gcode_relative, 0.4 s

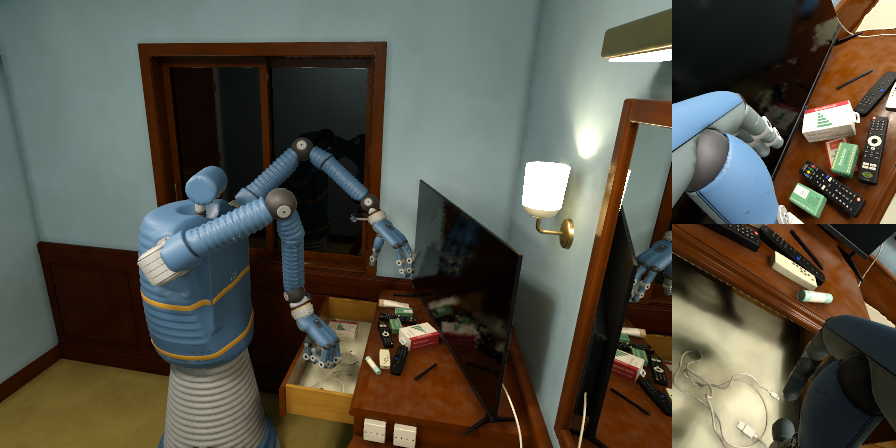R 519 -51 126, -10 -11 -99, 96 -29 -6, 14, tips 29 47 176, 31 103 179, 11 70 120, -18 64 107. L 740 360 402, 0 0 -100, -88 47 0, 154, tips 26 17 196, 37 -167 198, 7 -168 200, -22 -169 194. Camera 878 -1448 1195, -20 93 -31, 98 21 1

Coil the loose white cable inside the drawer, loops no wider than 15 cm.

T1 G91 G1 X-1.6 Y-4.3 Z-38.7 A0.2 B-2.2 C0.6 S14.2
